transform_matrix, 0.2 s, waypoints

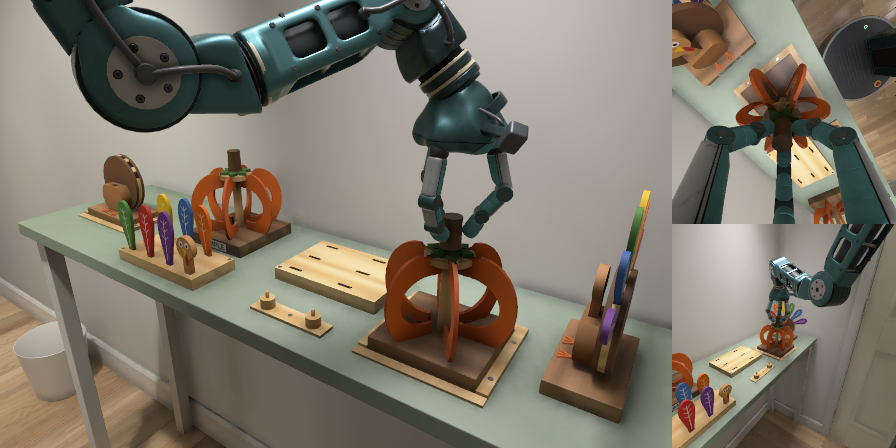R 494 -184 167, 0 0 -100, -52 85 1, 27, tips 0 -22 152, 17 10 152, -20 12 152. Base. Camera 18 -446 381, 68 63 -37, 68 -73 -1
matrix: -0.854 -0.521 -0.003 0.494 -0.521 0.854 0.005 -0.184 0.000 0.006 -1.000 0.167; gripper: 0.027; thumb: 0.000 -0.022 0.152; index: 0.017 0.010 0.152; middle: -0.020 0.012 0.152
base: 0.000 0.000 0.000

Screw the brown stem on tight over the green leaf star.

matrix: -0.603 -0.798 -0.003 0.494 -0.798 0.603 0.000 -0.185 0.002 0.003 -1.000 0.167; gripper: 0.019; thumb: 0.000 -0.017 0.150; index: 0.012 0.007 0.149; middle: -0.012 0.008 0.149
